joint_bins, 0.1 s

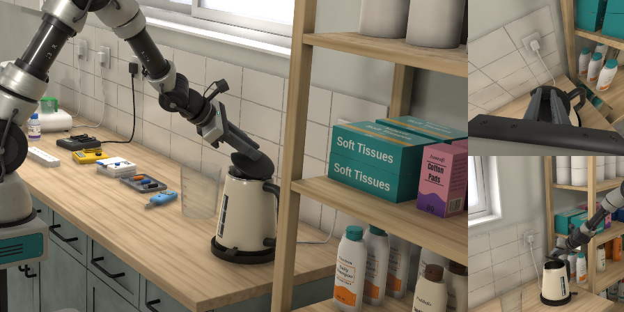R joints 12 24 16 117 41 -20 172, 665 -26 272, 81 -13 -58, -43 -81 -41, 23. Torso joints 290. Camera -511 -1483 785, 58 76 -27, 80 -59 6

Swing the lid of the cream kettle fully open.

152 132 152 129 126 124 128 1 128
